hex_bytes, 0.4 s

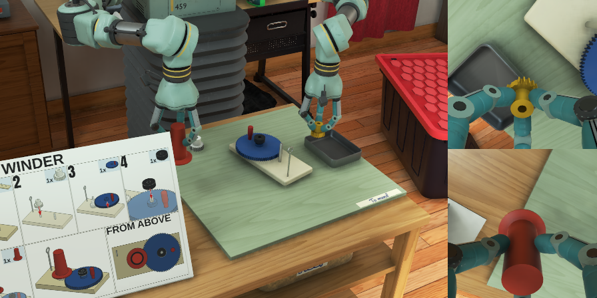R -80 750 1183, 0 100 0, 91 0 42, 29, tips 0 -22 145, 19 11 146, -20 12 146. L 267 814 1362, 0 100 0, -94 0 -35, 16, tips 0 16 145, 14 -8 146, -14 -8 146. Base. Camera 925, 2 55 83, 100 -3 0

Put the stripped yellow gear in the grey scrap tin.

8018057FE800800800E588008008008008008008008008007B9638912800800800FD0800800800800800800800800800800800800
